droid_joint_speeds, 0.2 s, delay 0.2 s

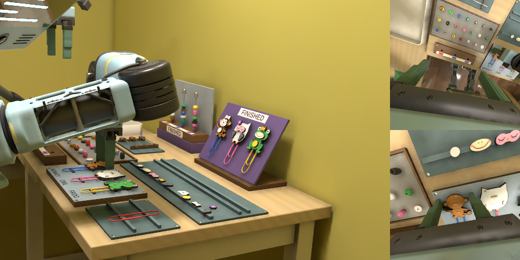R joints 145 22 -94 108 -74 87 -89, 456 -45 19, 0 0 -100, -10 -99 -1, 58. L joints 168 38 -84 96 128 -115 68, 426 193 264, 0 0 -100, 0 -100 0, 110. Torso joints 236. Base. Camera -38 -1115 346, 57 80 -20, 82 -57 5

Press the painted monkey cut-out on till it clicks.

[0.02, 0.00, 0.03, 0.09, 0.02, 0.00, 0.09, 0.47, 0.00, 0.00, 0.00, 0.00, 0.00, 0.00, 0.00, 0.00, 0.000, 0.000, 0.000, 0.00]
